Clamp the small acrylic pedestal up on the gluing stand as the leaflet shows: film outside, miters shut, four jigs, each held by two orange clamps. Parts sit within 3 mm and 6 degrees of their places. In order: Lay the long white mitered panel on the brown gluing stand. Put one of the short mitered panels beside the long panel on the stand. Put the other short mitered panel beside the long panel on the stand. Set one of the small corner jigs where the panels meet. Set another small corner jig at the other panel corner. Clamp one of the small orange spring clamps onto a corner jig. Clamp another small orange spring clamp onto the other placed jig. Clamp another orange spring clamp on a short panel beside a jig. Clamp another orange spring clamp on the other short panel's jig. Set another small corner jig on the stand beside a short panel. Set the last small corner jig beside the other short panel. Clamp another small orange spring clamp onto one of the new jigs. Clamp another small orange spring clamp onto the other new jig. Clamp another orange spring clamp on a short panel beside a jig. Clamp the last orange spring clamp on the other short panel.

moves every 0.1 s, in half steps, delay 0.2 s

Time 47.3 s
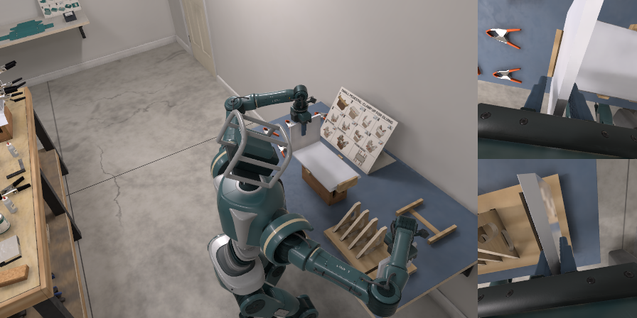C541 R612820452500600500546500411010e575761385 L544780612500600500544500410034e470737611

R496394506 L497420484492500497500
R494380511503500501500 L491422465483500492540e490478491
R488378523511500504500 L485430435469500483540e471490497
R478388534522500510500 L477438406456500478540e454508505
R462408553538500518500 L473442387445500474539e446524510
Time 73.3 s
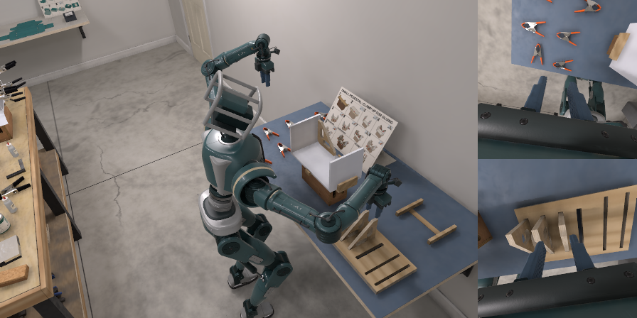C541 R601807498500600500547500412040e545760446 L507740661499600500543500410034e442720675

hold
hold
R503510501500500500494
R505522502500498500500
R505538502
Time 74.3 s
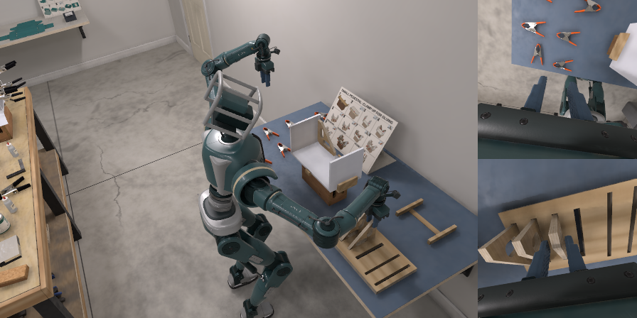C541 R601821497500600499546499411026e546764447 L507740662499600500543500410034e442720675

R500514500
hold
hold
R500500500500500500474
hold
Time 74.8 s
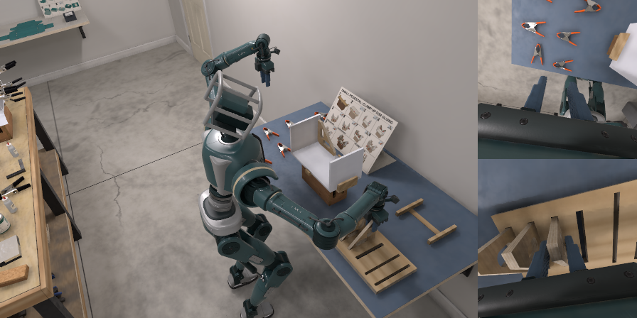C541 R601825497500600499546499411025e545765447 L507740662499600500543500410034e442720675

hold
hold
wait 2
R500488500
R500472500
R503448501
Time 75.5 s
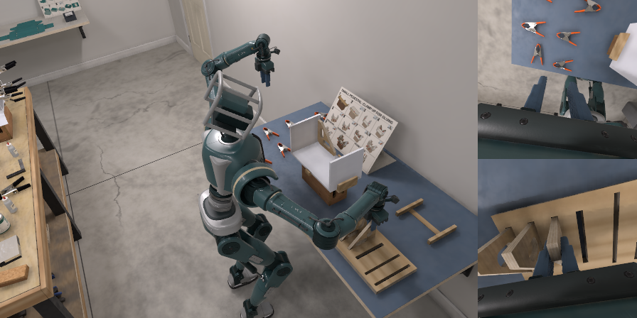C541 R601825497500600499546499411013e545765447 L507740662499600500543500410034e442720675

R506430504
R515410509e514470512
R523400514500502500500
R533400521500512500500
R536410528501524502500
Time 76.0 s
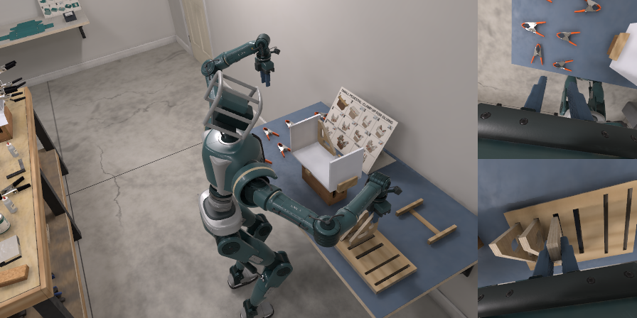C541 R603808498500600499546499411013e548759449 L507740662499600500543500410034e442720675

R537432536501544502500
R535454541500560500500
R534468544500570500500
R534472544500574500500
R535474546500576500500
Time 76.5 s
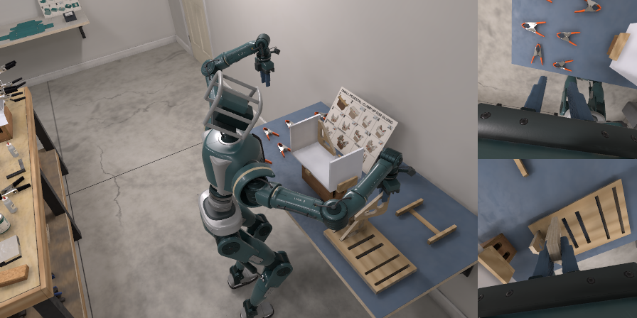C541 R613789507500600500511500401013e557753462 L507740662499600500543500410034e442720675

R533476547500576500500
R533474547500576500500
R533474547500578500500
R531474547500576500500
R527476552498570501500
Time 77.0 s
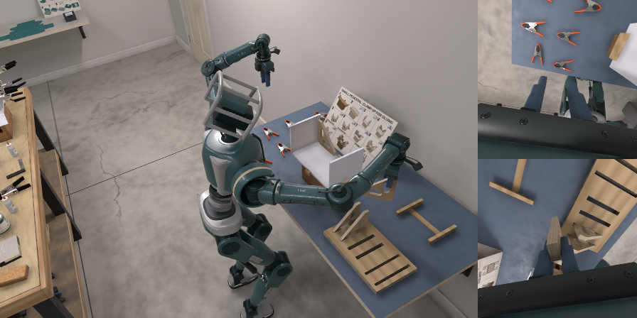C541 R621782519500600500445500417013e563749478 L507740662499600500543500410034e442720675

R509480566498554501500
R487488582500538500500
R467492599499522498500
R453496612
R443500620
